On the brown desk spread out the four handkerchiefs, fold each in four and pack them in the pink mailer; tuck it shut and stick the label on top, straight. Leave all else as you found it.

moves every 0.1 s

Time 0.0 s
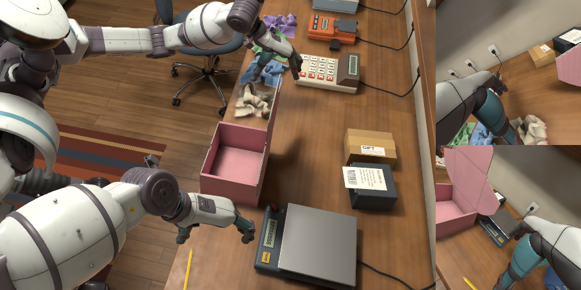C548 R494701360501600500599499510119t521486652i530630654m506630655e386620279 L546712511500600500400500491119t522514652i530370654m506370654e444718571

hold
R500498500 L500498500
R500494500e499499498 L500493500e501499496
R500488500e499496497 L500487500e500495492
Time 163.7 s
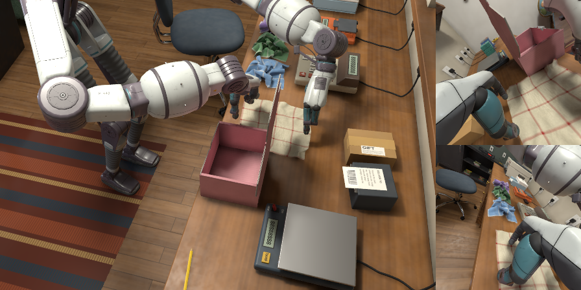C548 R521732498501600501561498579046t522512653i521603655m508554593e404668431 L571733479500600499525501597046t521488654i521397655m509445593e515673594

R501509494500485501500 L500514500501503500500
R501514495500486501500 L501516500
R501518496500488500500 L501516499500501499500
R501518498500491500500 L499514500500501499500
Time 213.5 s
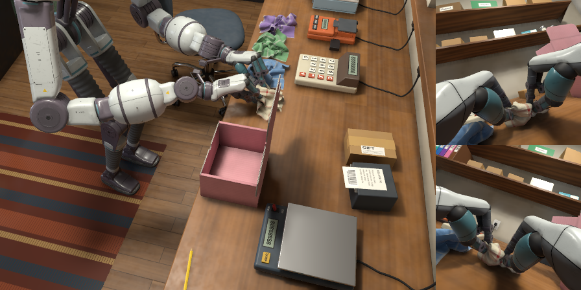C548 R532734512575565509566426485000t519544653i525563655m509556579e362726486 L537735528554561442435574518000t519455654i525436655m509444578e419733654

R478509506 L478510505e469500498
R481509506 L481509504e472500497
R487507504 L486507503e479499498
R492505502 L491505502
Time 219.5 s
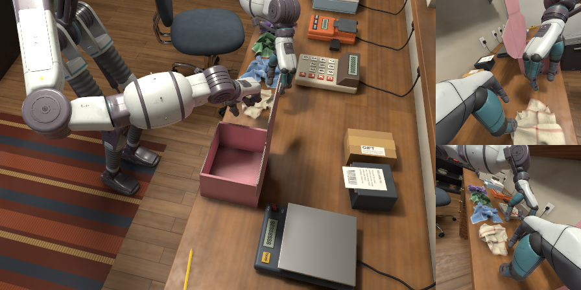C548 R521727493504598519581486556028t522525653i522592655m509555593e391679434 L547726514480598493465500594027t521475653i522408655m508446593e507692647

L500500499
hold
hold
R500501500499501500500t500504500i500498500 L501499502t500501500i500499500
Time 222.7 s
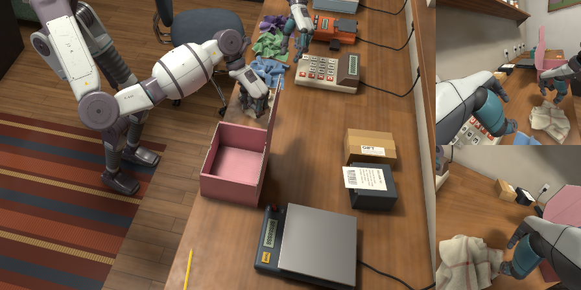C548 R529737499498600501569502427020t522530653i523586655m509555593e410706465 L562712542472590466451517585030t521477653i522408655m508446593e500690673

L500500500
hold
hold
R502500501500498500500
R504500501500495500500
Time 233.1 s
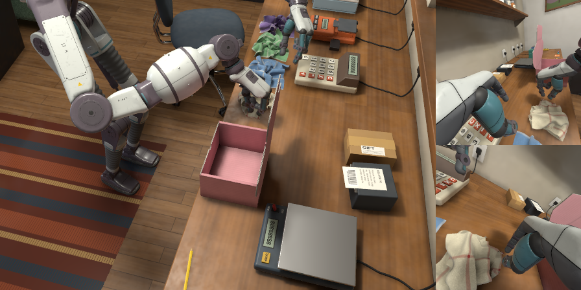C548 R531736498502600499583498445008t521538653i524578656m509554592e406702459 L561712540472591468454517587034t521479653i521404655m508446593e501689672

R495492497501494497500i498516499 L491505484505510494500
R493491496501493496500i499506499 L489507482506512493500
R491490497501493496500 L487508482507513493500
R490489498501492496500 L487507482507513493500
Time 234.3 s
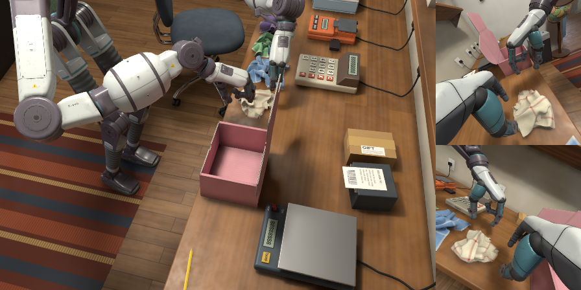C548 R516721497523597512596479483031t521523654i522594655m509554593e377689439 L544725521493600497507503600034t521480653i521404655m508446593e509689650

R485490499505486493500 L490513492502510495500
R488493499505486493500 L495511495502508496500
R492495498505487494500 L498511498
R495497497505488495500 L499509500500501499500
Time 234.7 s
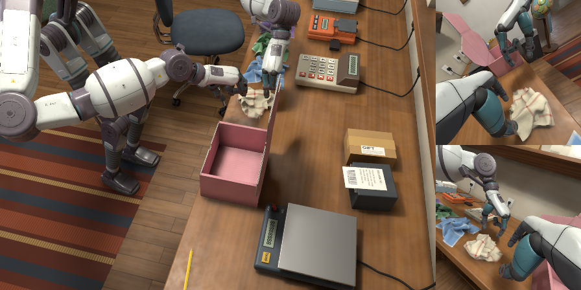C548 R510717497529593522596471500031t521523653i522594655m509554593e367680432 L542730519500600500518500598034t521480653i521404655m508446593e509690647

R498498498504491496500 L500506501
R499499498503494497500 L500504500
hold
L500501500
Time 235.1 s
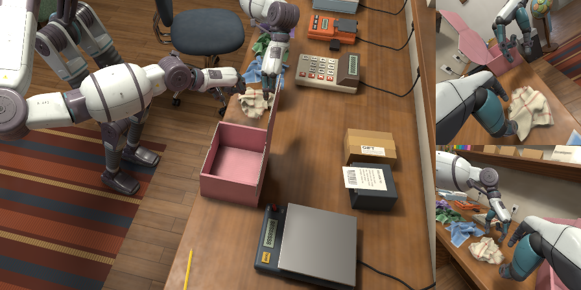C548 R510716497530591528594466508031t521523653i522594655m509554593e365675429 L541732519500600500518500598034t521480653i521404655m508446593e508691647

hold
hold
hold
L500503500
L499508500
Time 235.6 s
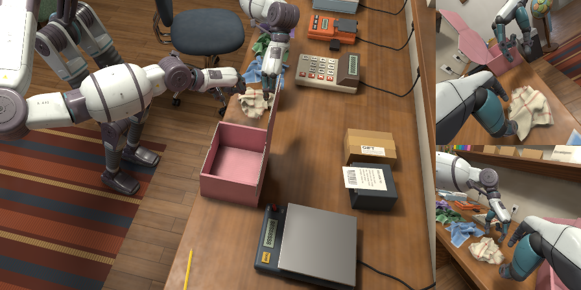C548 R510716497530591529594466508031t521523653i522594655m509554593e365675429 L541733519500600500518500598034t521480653i521404655m508446593e508691647

L499513500
L499515500
L499513500500501500500
L498510500
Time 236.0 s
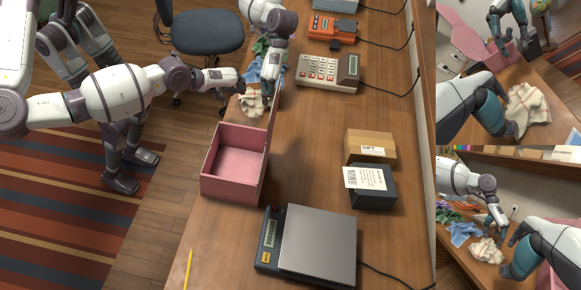C548 R510716497530591529594466508031t521523653i522594655m509554593e365675429 L541738519500600500519500598034t521480653i521404655m508446593e506693647

L499505500
hold
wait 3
Lt500497500i500504500
Lt500495500i500506500
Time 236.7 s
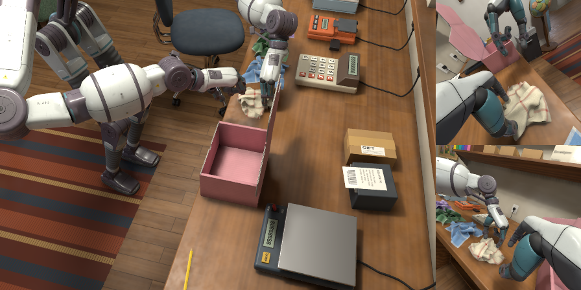C548 R510716497530591529594466508031t521523653i522594655m509554593e365675429 L541739519500600500519500598033t521479653i521404655m508446593e506693647

hold
Lt500496500i500506500
Lt501497500i501506500
Lt500497500i501506500
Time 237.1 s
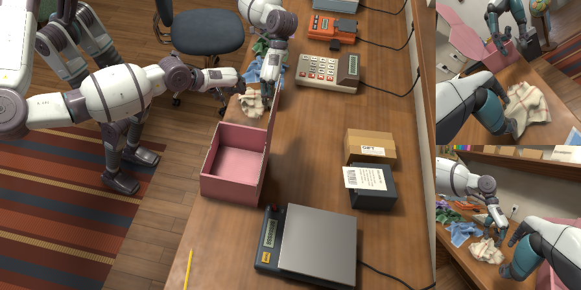C548 R510716497530591529594466508031t521523653i522594655m509554593e365675429 L541739519500600500519500598024t521474653i522412655m508446593e506693647

Lt500497500i501506500
Lt500496500i501506500
Lt500496500i500506500
Lt500496500i500506500
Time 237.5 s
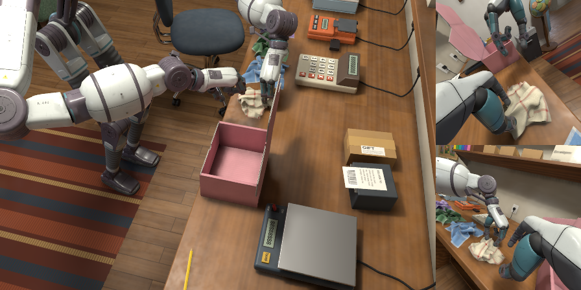C548 R510716497530591529594466508031t521523653i522594655m509554593e365675429 L541739519500600500519500598017t522470653i523419655m508446593e506693647

Lt500496500i500506500
Lt500496500i501506500
Lt500496500i501506500
Lt500496500i501506500
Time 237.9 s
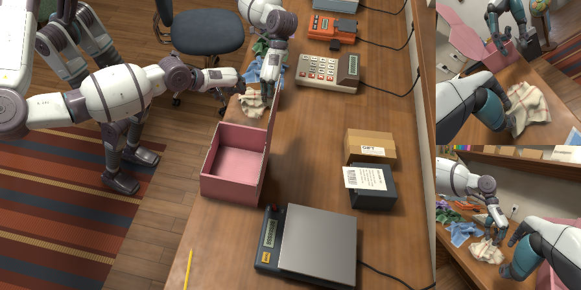C548 R510716497530591529594466508031t521523653i522594655m509554593e365675429 L541739519500600500519500598008t522465653i524427655m508446593e506693647

Lt500495500i501506500
Lt500495500i501506500
Lt500495500i501506499
Lt500495500i501506499
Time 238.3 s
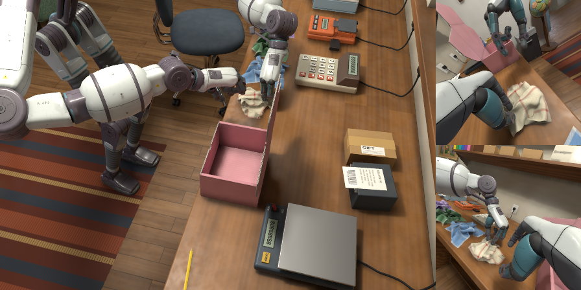C548 R510716497530591529594466508031t521523653i522594655m509554593e365675429 L541739519500600500519500598000t522460653i525434655m508446593e506693647

Lt499495500i500505499
Lt499495500
Lt500494500
Lt500493499
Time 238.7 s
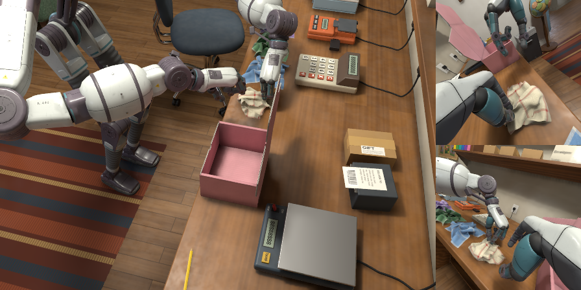C548 R510716497530591529594466508031t521523653i522594655m509554593e365675429 L541739519500600500519500598000t521456654i525436655m508446593e506693647

Lt500495499
Lt501491497i502508497m500500498
Lt502484495i503515495m501501496
Lt502479493i503521492
Lm500500496
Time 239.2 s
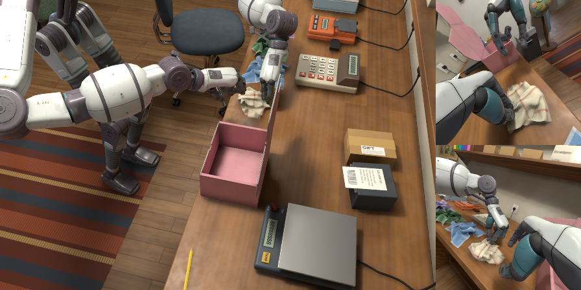C548 R510716497530591529594466508031t521523653i522594655m509554593e365675429 L541739519500600500519500598000t524454654i531437655m509447590e506693647

Lt500477492i498520491m500500496
Li492513494m500500496
Lt507485495m500500496
Li499515493m500500496
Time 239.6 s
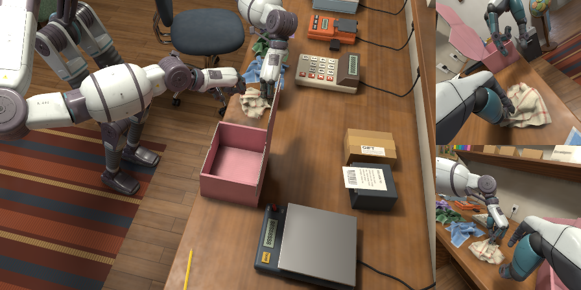C548 R510716497530591529594466508031t521523653i522594655m509554593e365675429 L541739519500600500519500598000t512445650i529443653m509447585e506693647

Lm500500496
Lt512486496m500500496
Lm500499497
L500499500
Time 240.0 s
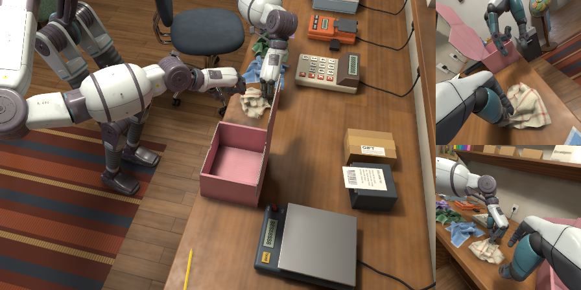C548 R510716497530591529594466508031t521523653i522594655m509554593e365675429 L541739519500600500519500598000t510445650i526444652m509446580e506693647

L500497500m500498498
L501493500
L502487499
L503480498501499499500
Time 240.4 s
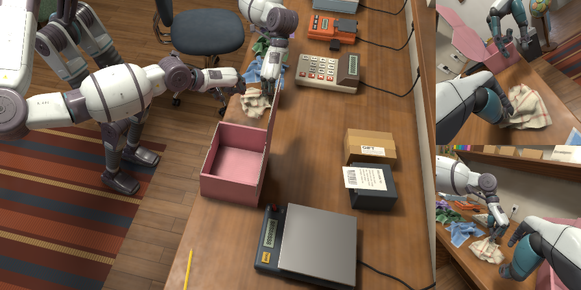C548 R510716497530591529594466508031t521523653i522594655m509554593e365675429 L541736519500600500519500598000t510445650i526444652m509444579e507692647

L504475498
L505473498
L506472497e510487497
L507472497e511486496
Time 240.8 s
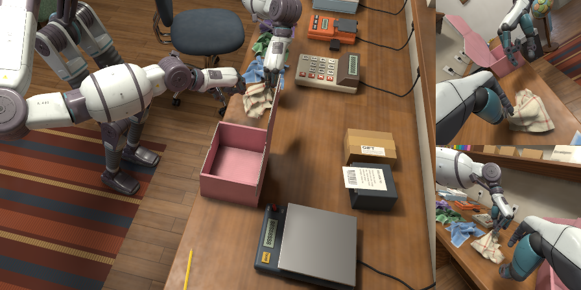C548 R510716497530591529594466508031t521523653i522594655m509554593e365675429 L543725518501600501518499598000t510445650i526444652m509444579e511688646

L507474497
L507478498500500501500
L506484498
L503491499
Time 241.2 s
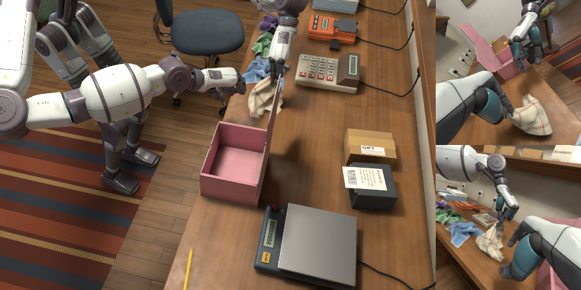C548 R510716497530591529594466508031t521523653i522594655m509554593e365675429 L546716517500600501518499598000t510445650i526444652m509444578e514683644

L501497500
hold
hold
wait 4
L501496500499499500500
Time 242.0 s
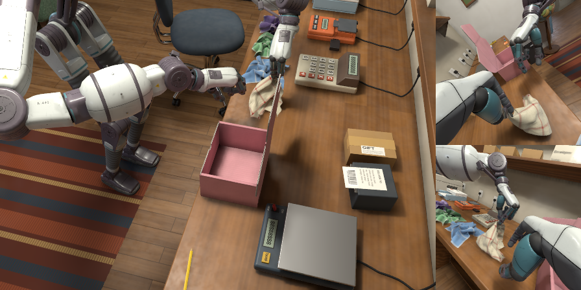C548 R510716497530591529594466508031t521523653i522594655m509554593e365675429 L546715517500600501519499598000t510445650i526444652m509444578e514683644

L503491500498499501500
L507482501496498502500
L510474501495497503500
L513466502493496503500
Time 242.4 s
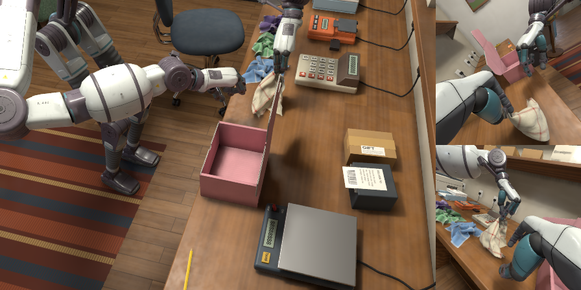C548 R510716497530591529594466508031t521523653i522594655m509554593e365675429 L549708517497600496516505599000t510445650i526444652m509444578e515682644

L513463502492496504500
L512461503492496504500
L511460503492495504500
L510460504491495504500
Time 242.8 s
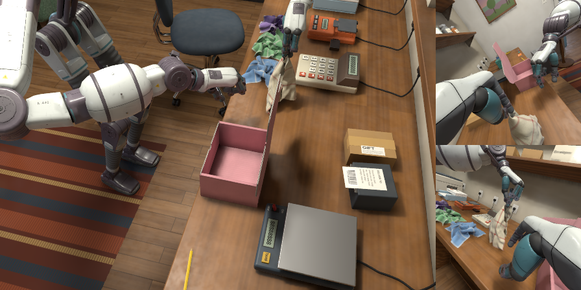C548 R510716497530591529594466508031t521523653i522594655m509554593e365675429 L554691517493598484509517598000t510446650i526444652m509444578e516679646

L508461504489494504500
L508461505488494504500
L507462505488494505500e498499510
L506464504489494504500
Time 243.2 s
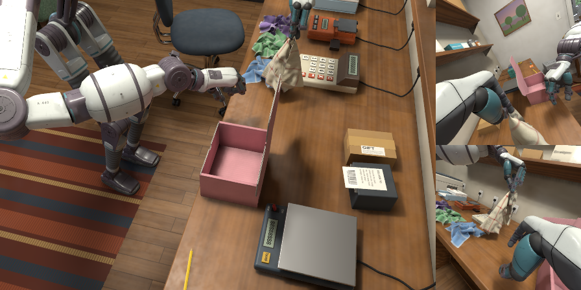C548 R510716497530591529594466508031t521523653i522594655m509554593e365675429 L557674518488594467499533595000t510446650i526444652m509444578e516679650

L504469504491495503500
L502479503493496502500
L502487501495498502500
L501495500498499501500
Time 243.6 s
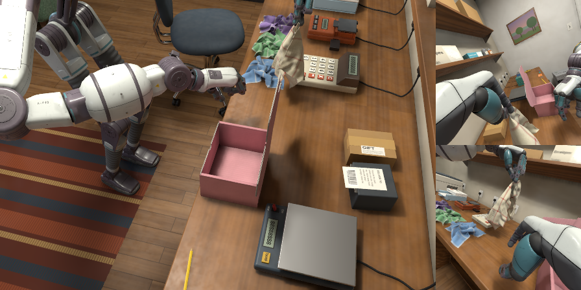C548 R510716497530591529594466508031t521523653i522594655m509554593e365675429 L558664519487589457492542590000t509446650i526444652m509444578e515679652

L500498500
hold
hold
hold
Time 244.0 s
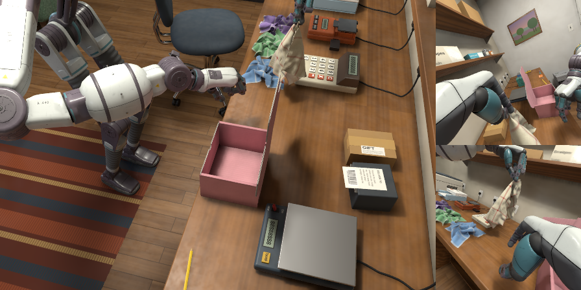C548 R510716497530591529594466508031t521523653i522594655m509554593e365675429 L558664519487589457492542590000t509446650i526444652m509444578e515679652

hold
hold
hold
hold
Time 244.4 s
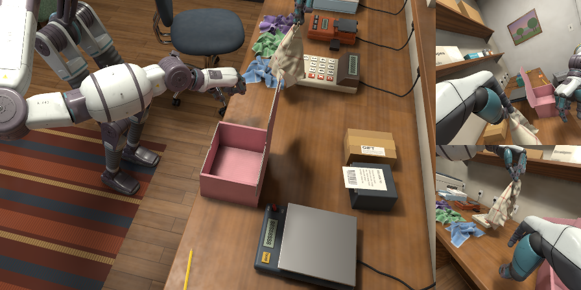C548 R510716497530591529594466508031t521523653i522594655m509554593e365675429 L558664519487589457492542590000t509446650i526444652m509444578e515679652

hold
hold
hold
hold
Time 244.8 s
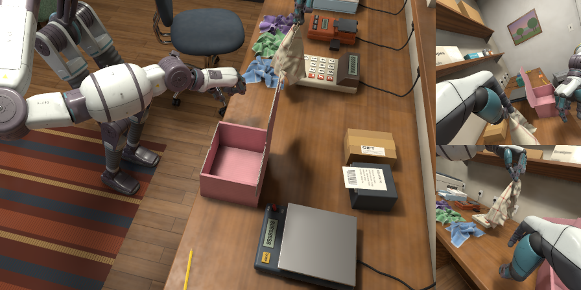C548 R510716497530591529594466508031t521523653i522594655m509554593e365675429 L558664519487589457492542590000t509446650i526444652m509444578e515679652

hold
hold
hold
hold
